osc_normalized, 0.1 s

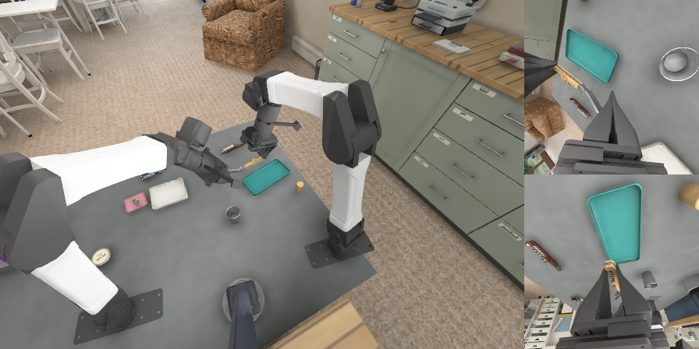R 392 -165 100, -10 32 -94, -94 -34 -2, 15. L 321 -42 91, 25 -46 -85, -44 73 -52, 0. Camera -88 -21 638, 59 -17 -79, -28 -96 0

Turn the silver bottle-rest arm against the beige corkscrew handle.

[0.000, 0.000, 0.000, 0.000, 0.000, 0.000, 0.85, 0.041, 0.006, -0.001, 0.001, 0.001, -0.026, 1.00]
